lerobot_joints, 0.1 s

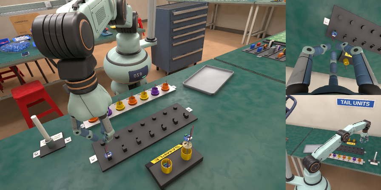R joints 36 59 29 6 84 -114, 544 -407 127, 0 0 -100, 21 98 0, 15, tips 0 -16 146, 14 8 147, -13 8 147. Torso joints 227. Base. Camera 853 -441 439, -72 40 -57, 54 84 -9
{"j1.pos": 36.3, "j2.pos": 59.5, "j3.pos": 28.8, "j4.pos": 5.6, "j5.pos": 83.9, "j6.pos": -114.1, "grip.pos": 11, "thumb_x.pos": 0.0, "thumb_y.pos": -16.1, "thumb_z.pos": 146.3, "index_x.pos": 13.7, "index_y.pos": 7.6, "index_z.pos": 146.9, "middle_x.pos": -13.0, "middle_y.pos": 7.6, "middle_z.pos": 146.7, "t1.pos": 226.7, "forward.pos": 0.0, "left.pos": 0.0, "turn_left.pos": 0.0}

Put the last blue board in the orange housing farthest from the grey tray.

{"j1.pos": 36.3, "j2.pos": 59.3, "j3.pos": 29.1, "j4.pos": 5.8, "j5.pos": 83.5, "j6.pos": -114.1, "grip.pos": 11, "thumb_x.pos": 0.0, "thumb_y.pos": -15.9, "thumb_z.pos": 147.1, "index_x.pos": 13.9, "index_y.pos": 7.5, "index_z.pos": 146.8, "middle_x.pos": -13.3, "middle_y.pos": 8.0, "middle_z.pos": 146.4, "t1.pos": 226.8, "forward.pos": 0.1, "left.pos": 0.0, "turn_left.pos": 0.0}
